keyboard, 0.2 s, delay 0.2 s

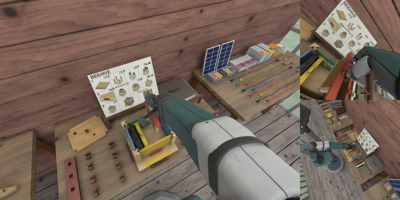R 12 549 355, 8 100 4, -38 -1 93, 8, tips 15 29 124, 16 61 126, 7 45 63. Base. Head 70 53. Camera 873, 0 79 61, 100 0 0

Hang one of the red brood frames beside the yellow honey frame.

> x8 B -3 0 0.0
